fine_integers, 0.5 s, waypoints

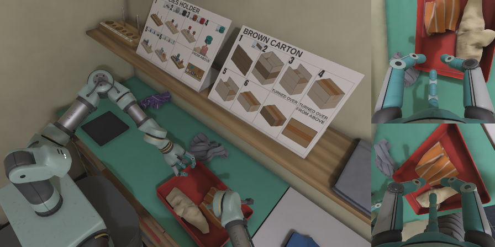R 493 -277 155, 40 21 -89, -84 -31 -45, 36, tips 0 -26 146, 22 13 147, -23 13 147. L 511 -63 156, 35 -46 -82, -88 -47 -11, 36, tips 0 26 146, 22 -13 146, -22 -13 146. Base. Camera 47 -437 1043, 53 46 -71, 70 -71 6
49261,-27695,15501,-22408,15300,-3065,3579,0,-2572,14638,2237,1328,14692,-2252,1289,14663,51146,-6339,15593,23784,-14875,8315,3559,0,2595,14645,2192,-1301,14623,-2249,-1294,14641,0,0,0

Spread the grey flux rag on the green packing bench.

55156,-11883,14588,-21291,13801,-4102,3560,0,-2544,14632,2253,1326,14687,-2203,1327,14655,61130,8968,13434,26105,-10967,10360,3573,0,2599,14640,2198,-1315,14618,-2264,-1291,14636,-1,1,-4
